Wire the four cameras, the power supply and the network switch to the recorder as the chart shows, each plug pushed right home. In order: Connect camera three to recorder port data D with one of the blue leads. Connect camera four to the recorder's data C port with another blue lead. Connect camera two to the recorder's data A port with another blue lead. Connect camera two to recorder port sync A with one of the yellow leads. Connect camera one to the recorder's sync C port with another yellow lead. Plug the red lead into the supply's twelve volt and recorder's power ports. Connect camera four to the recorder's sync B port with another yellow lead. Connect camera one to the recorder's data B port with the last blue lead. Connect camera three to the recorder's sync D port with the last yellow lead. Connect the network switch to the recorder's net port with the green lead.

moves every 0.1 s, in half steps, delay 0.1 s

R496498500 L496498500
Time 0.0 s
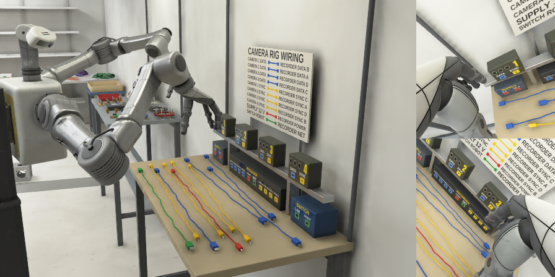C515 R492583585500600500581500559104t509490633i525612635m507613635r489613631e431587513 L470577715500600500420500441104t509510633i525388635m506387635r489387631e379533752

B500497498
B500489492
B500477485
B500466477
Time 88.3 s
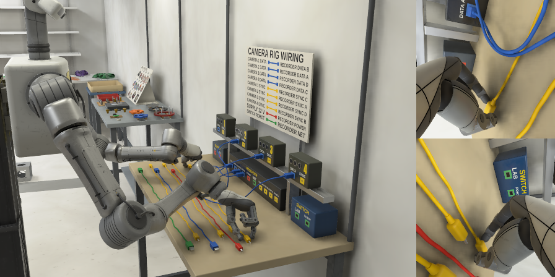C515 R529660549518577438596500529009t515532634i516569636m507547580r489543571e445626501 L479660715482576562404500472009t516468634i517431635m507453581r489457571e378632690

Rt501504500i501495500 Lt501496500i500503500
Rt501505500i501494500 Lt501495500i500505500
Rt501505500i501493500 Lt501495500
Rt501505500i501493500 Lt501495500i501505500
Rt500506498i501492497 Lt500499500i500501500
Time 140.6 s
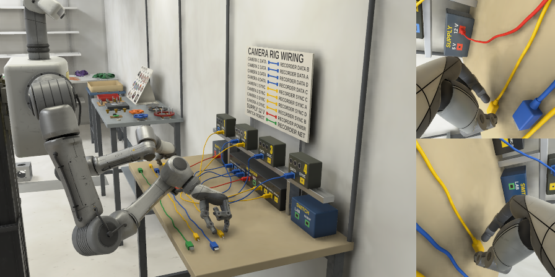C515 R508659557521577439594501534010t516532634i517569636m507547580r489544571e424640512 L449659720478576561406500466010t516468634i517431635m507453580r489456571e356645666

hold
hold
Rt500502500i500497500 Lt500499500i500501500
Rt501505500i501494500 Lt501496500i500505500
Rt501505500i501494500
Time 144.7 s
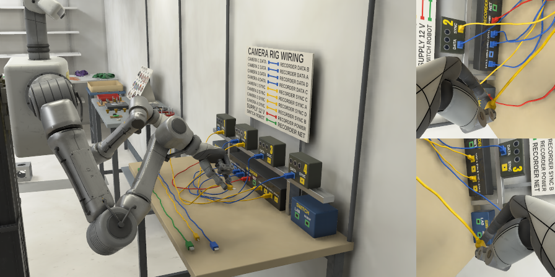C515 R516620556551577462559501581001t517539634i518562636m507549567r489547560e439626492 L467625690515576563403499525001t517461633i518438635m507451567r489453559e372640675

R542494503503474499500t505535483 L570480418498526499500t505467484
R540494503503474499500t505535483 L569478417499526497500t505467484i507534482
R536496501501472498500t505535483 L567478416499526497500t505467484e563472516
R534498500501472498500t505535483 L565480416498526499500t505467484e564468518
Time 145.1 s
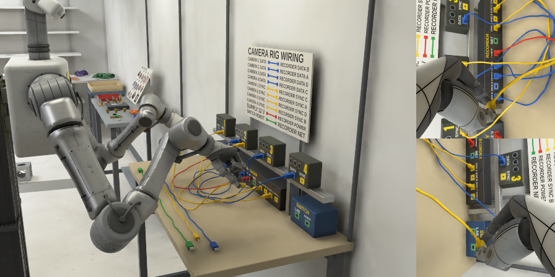C515 R524619557557577471545500589001t517539634i518562636m507549567r489547560e442621488 L481621674525576559408499540001t517461633i517438635m507451568r489453560e383638673

R532498502500474500500t505535483 L564484418498526499500t505467484e564470506
R532498501502474501500t505535483 L563486415498528499500t505467484e562466511
R532498500502474501500t505535483 L564488413498528499500t505467484e561464509
R530498499501474498500t505535483 L562492412498526499500t505467484e561460509
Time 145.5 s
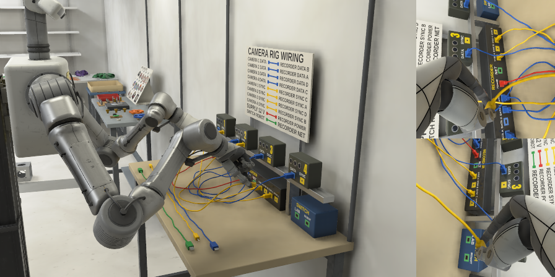C515 R532619558561577483527500596001t517539634i518562636m507549567r489547560e445615482 L495618656535576554417498556001t517461633i517438635m507451568r489453560e396631676

R530498499501474498500t505535483 L560498412496526499500t505467484e557460507
R529498498502474501500t505535483 L560502412496528499500t505467484e554462499
R529498498502474501500t505535483 L560506412496528499500t505467484e555458502
R527498497500474500500t506535483 L558512411499526497500t505467484e555456498
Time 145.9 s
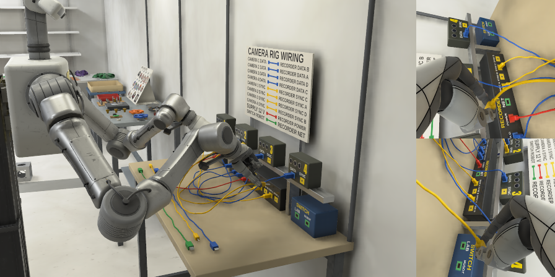C515 R538619558563577494509500600001t517539634i518562636m507549567r489547560e449607477 L509618637544577546429498571001t517461633i517438635m507451568r489453560e409623676

R526500499500474500500t506535483 L557518415499526497500t505467484e555450502
R528498500502474501500t506535483 L556524423496526499500t505467484e553446508
R530498501502476501500t506535483 L554530439496524499500t505467484e545452507
R532498506503480499500t506535483 L549542461496522499500t505467484e527472497
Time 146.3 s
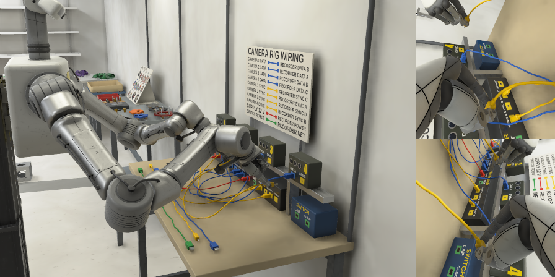C515 R545620558563577507490500600001t517539634i518562636m507549567r489547560e454599474 L522622619552576538443498582001t517461633i517438635m507451568r489453560e421612676

R534498511503484499500t506535483 L544554481494520498500t505467484e511490494
R535500514502486501500t505532485i506468483 L540564503494516498500t505467484
R537500514502488501500t504527488i505473487r500500499 L537568514496514499500t505467484
R537500514502488501500t504525489i504474488 L537570521496514499500t505467484
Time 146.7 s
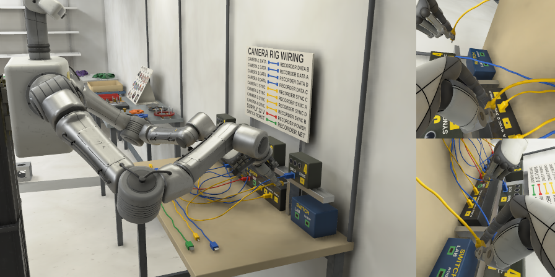C515 R554620561562577516478498597001t517539634i517562635m507549567r489547560e461594479 L533636616557577529454500589001t517461633i517438635m507451568r489453560e425609675

R537500514502488501500t504522491i504477490 L537570521497514497500t505467484
R534502513502490501500t503518494i503481493 L533564519497512497500t505467484
R528502511500492500500t503516495i500483493 L527554515496510499500t505467484
R519498507500494500500 L517538511498508499500t505467484
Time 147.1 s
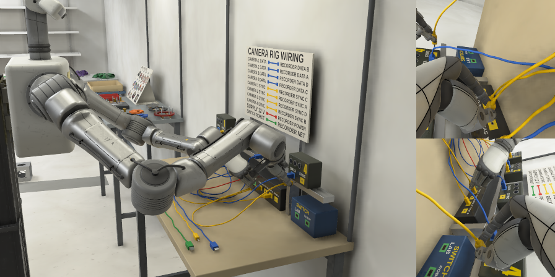C515 R562621564560577521470497595001t517538634i518563636m507549567r489547560e468593485 L541650619559577523462501593001t517461633i517438635m507451568r489453560e427607674

R511496504500496500500 L510522508t505467484
L502510505498502499500t505467484
Lt504473489i505528487r500500499
Lt503481493i503520492m500500499
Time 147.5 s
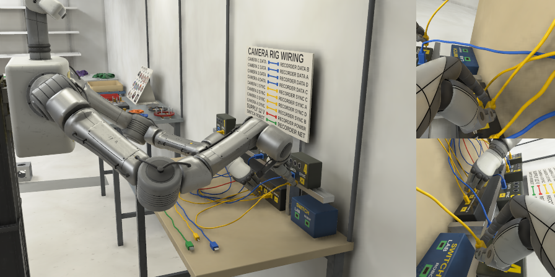C515 R564621564559577523468496595002t516538634i517562635m507549567r489547560e469592487 L543653620560577522464502593001t517461633i517438635m507451568r489453560e427606673

Lt503486495i503516494
Li503516494
hold
R497496503
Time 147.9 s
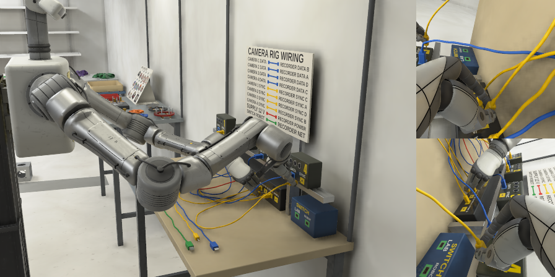C515 R564621564559577523468497595002t516538634i517562635m507549567r489547560e469592487 L543653620560577521464502593001t517462633i518437635m507451567r489453560e427606673

hold
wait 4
L497496501
R497496503501498498500 L499496502499502497500
R499496504 L500494504
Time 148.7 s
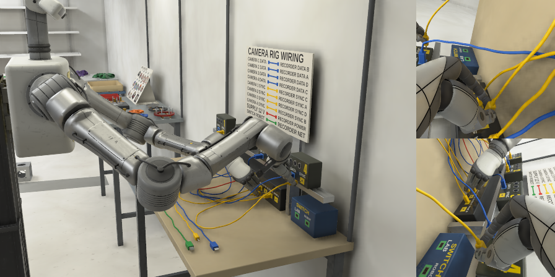C515 R564621565560577523468496595002t516538634i517562635m507549567r489547560e469592487 L543653620561577521465503593001t517462633i517437635m507451567r489453560e427606673

R500496504502498501500 L502494507
R502496505 L503494508498500499500
R505496504 L506496507
R505498504 L506496507
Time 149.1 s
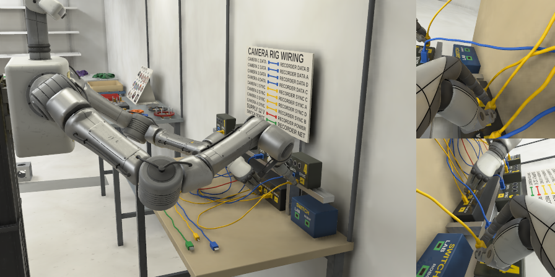C515 R565621565559577524467495594002t516538634i517562635m507549567r489547560e470592488 L544653621561577520465504594001t517462633i517437635m507451567r489453560e428606674

R505498504 L507496505
R505496504 L505498504
R505496504 L503498503
Rt504522492i503480492r500500501 Lt503481493i503520492m500500501r500500501
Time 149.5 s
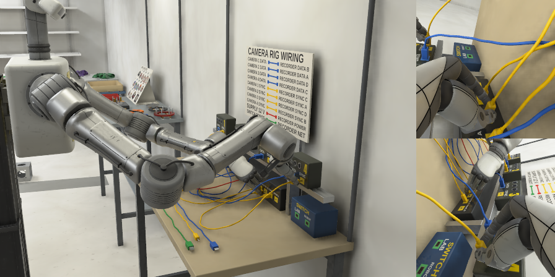C515 R566620566559577524467495594002t516538634i517562635m507549567r489547560e471592490 L546653622561577520465504594001t517462633i517437635m507451567r489453560e429604673

Rt504525490i504477490 L501498503t504478492i504523490
Rt505529488i505473488 Lt504474490i505526488
Rt505532485i505470485 Lt505471487i506530485
Rt506534484i503466482 Lt506468485i507533483
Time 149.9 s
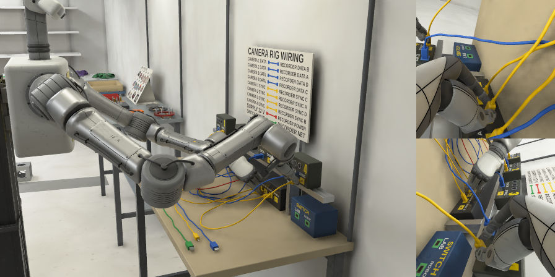C515 R566621566559577524467495594001t517539634i519563636m507549567r489547560e471592490 L546653622561577520465504594001t517461633i517438635m507451568r489453560e429604673

Rt506535482i505464480 Lt506467484i507534482
Rt506535483 Lt505467484
Rt506535483 Lt505467484
Lt505467484
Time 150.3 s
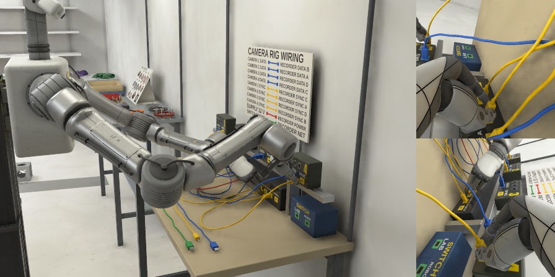C515 R566621566559577524467495594000t517539634i518562636m507549567r489547560e471592490 L546653622561577520465504594000t517461633i517438635m507451568r489453560e429604673

Lt505467484
R501498503 L500498504t505467484
R505498504 L504500506t505467484i507534481
R509500505 L508500507t505467484
R513502505 L512500507t505467484
R513500505 L512502507t505467484
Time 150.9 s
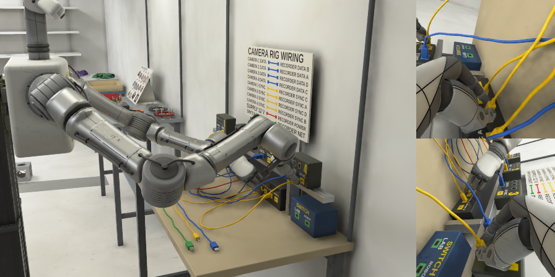C515 R567621566559577524467495594000t517539634i518562636m507549567r489547560e472592491 L547653622561577520465504594000t517461633i518438635m507451568r489453560e430603672

R515500506 L513502510501500498500t506467484
R517502506 L515502510t506467484
R519504507 L515502510t506467484
Lt506467484
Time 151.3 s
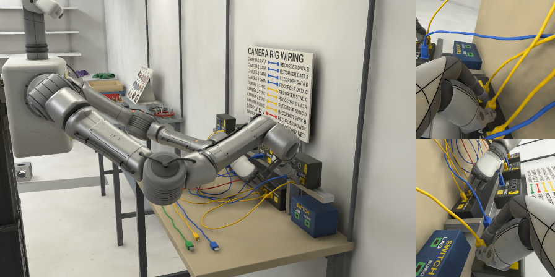C515 R568621567559577524467495594000t517539634i518562636m507549567r489547560e473591493 L547653622561576520465504594000t517461633i518438635m507451568r489453560e431602672

R509502505499500497500t504534483 Lt506467484
Rt504534483 Lt506467484
Rt504535483 Lt506467484
Rt504534483 Lt506467484
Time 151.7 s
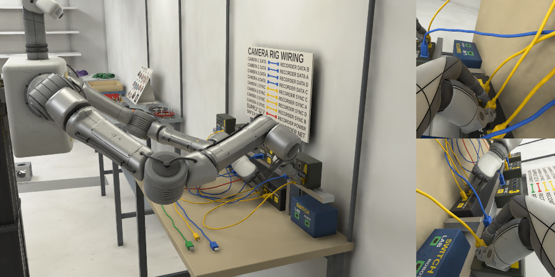C515 R569621567559577524467496594000t517539634i518562636m507549567r489547560e474591493 L548653623561576520465504594000t517461633i518438635m507451568r489453560e432602671

R507502505t504534483 L506502507
R505500504t504534483 L504500506
R501500503t504534483 L499500504
R496498500t504535483 L495498502
R492498499t504535483 L494498500
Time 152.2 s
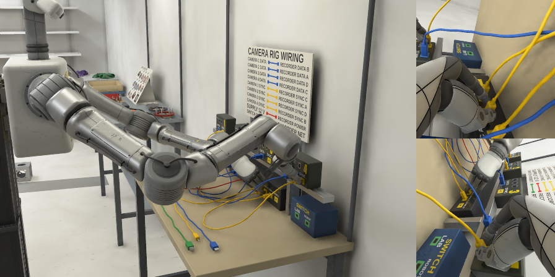C515 R569621567559577524467496594000t517539634i518562636m507549567r489547560e473591493 L548653623562576520465504594001t517461633i518438635m507451568r489453560e431602672

R492498499t504535483 L492498499
R492498499t504535483
Rt504535483
Rt504535483
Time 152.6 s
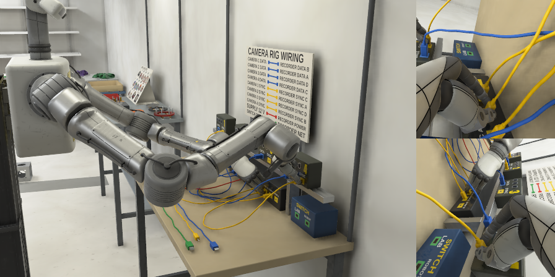C515 R568621567560577524467496594000t517539634i518562636m507549567r489547560e472592491 L548653623562576520465504594001t517461633i518438635m507451568r489453560e430603673

Rt504535483
Rt504535483
R497498501t504535483 L497498501
R503498503t503529487i505470485 L501498503t505472488i505528487
Rt501511496i502488496 L503498503t502489496i502511496
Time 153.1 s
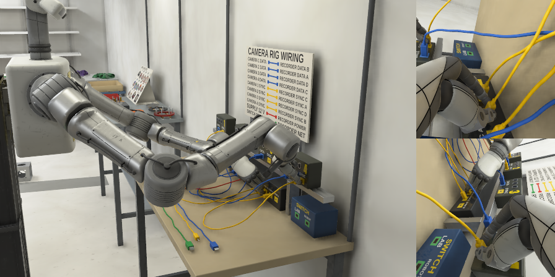C515 R568621567560577524467496594000t517539634i518562636m507549567r489547560e472592491 L548653623562576520465504594001t517461633i518438635m507451568r489453560e430603673

Rt500499500i500501500 Lt500501500i500499500
R501500503 L501500503
Rt500499500
Ri500500499 Lt500500499i500500499
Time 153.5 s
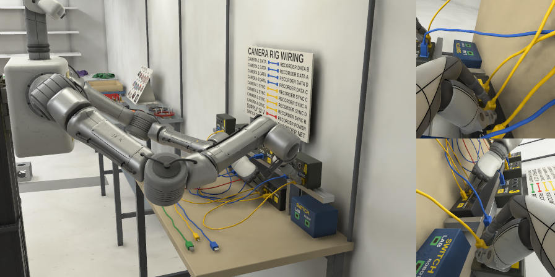C515 R569621567559577524467496594004t516537634i518565636m507549568r489547560e473591492 L548653623562576520465504594004t516463634i518436635m507451568r489453560e431602672

Rt500498500i500502500 Lt500502500i500498500
Rt499495500i499505500m500500502r500499503 Lt499504500i499496500
Rt499494500m500498507r500499505 Li499496500
Rt500497500m500499505r500499506 Li499498500m500502503r500501503
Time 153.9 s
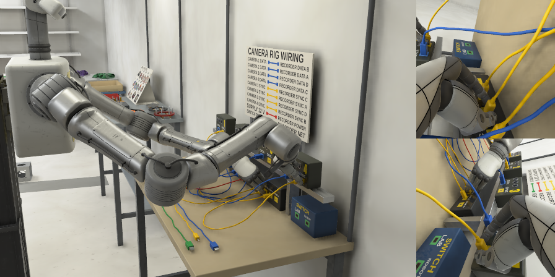C515 R569621567559577524467496594009t516534634i517568636m507549569r489546562e473591492 L549653623562576520465504594008t516466634i517433635m507451568r489453560e431602672

Ri499500500m500499507r500499505 L496496500m500501503r500501506
R490494498500502500500m499501504r500498505 L490490498500498500500m500501508r500501506
R482492497500506500500m500500502r500498504 L481480495500496500500m500500505r500501506
R467486491498512499500m500500502 L465464486502490501500t500500501i500499500m500500503r500502505
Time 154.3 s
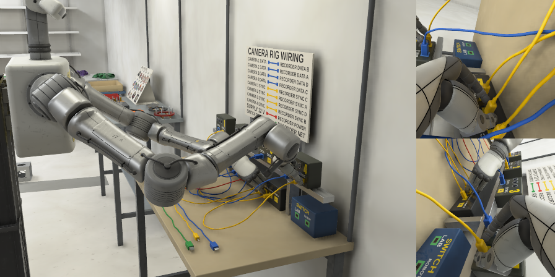C515 R568621567560577523468496595011t515532634i516569636m507548576r489544569e473592492 L548652623561576521464504593009t516467634i517431635m507453573r489455566e431603672

R451480488498516499500m500500502 L452450479502484501500m500501504
R438476483496520499500r500500501 L441434475502478501500r500501502
R432474482496522499500t500499501i500501500m500500502 L431428473504476501500t500502500i500498500m499501504
R432478482496524499500t500498501i500502500 L429432485504474501500m499500502
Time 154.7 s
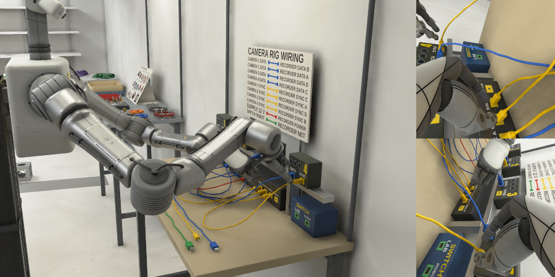C515 R558617563562577514480498598010t515532634i516569636m507548578r489544571e466593483 L538641619558576529453502588009t516468634i517430635m507454578r489457571e425608674

R436486484498526499500 L429444500502472501500m500499502
R443500487498526499500t500499500m500499501 L429464524502472501500m500499501e475518516
R451510488498526499500 L427482545500472500500e466520527
R456516492500528500500 L428496564501470498500e454530531
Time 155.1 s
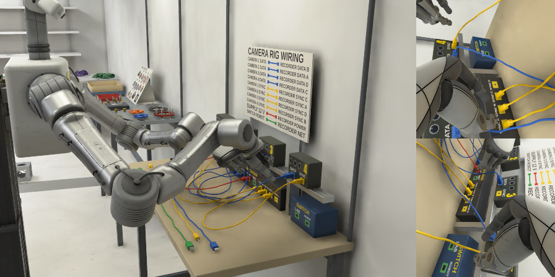C515 R546615559564577501498500600013t515530635i517571636m507547580r489544571e457596475 L523631621551576540437501578012t515470634i517428635m507453580r489457571e420614675

R458520492500528500500 L426504574501470498500
R461522491498528499500 L427508579501470498500
R461522489498528499500 L427508579500470500500
R461524491500528500500 L427508579500470500500
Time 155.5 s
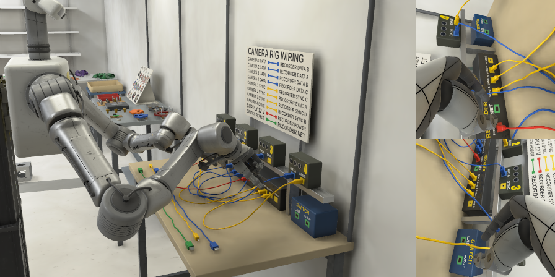C515 R538620556563577488519500598013t515530635i517571636m507547580r489544571e449605475 L508632637543576549423504563013t515470634i517428635m507453580r489457571e408621682

R461524491500528500500 L427508579501470498500
R461522491498528499500 L427510579501470498500
R461522491498528499500e464550531 L427510579501470498500
R461522491498528499500 L428510581501470498500
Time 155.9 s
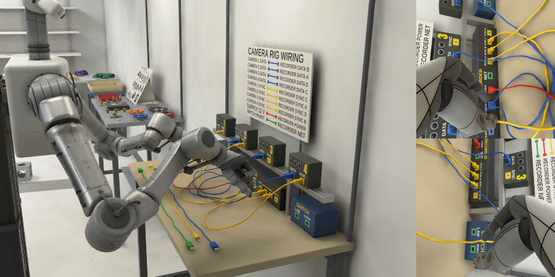C515 R529625553559577475540499591013t515530635i517571636m507547580r489544571e439617480 L491634655532576557410506544013t515470634i517428635m507453580r489457571e390628688

R461524489498528499500 L427510579501470498500
R461524489498528499500 L426510581501470498500
R461524489498528499500 L428508581501472498500e433508523
R461524491497528501500 L428508580499472497500e435504524
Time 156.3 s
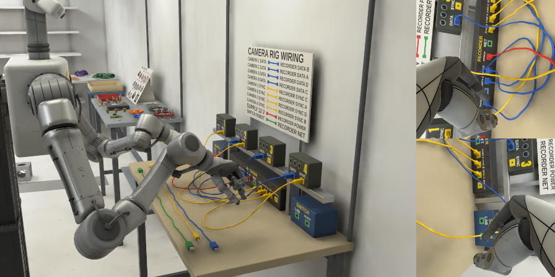C515 R521630550553577463558499581013t515530635i517571636m507547580r489544571e432626486 L475636672522576562403508525013t515470634i517428635m507453580r489457571e375631693

R462524492497528501500 L427510579498470499500e433504519
R462524492497528501500 L428510581501470498500e432502515
R461524489500528500500 L428510580501470498500e433500513
R462528487500530500500 L431514572500470500500e441500507
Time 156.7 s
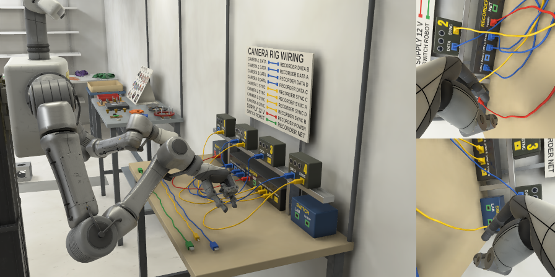C515 R514635548545577454572499570013t515530635i517571636m507547580r489544571e427631491 L462637686512576564401510507013t515470634i517428635m507453580r489457571e363632696

R466532483497530501500 L436520561501468503500e453502499
R471536480497532501500 L445528547500468506500
R475542475497532501500 L453536533498466510500
R480542475498530499500 L462540520498468510500
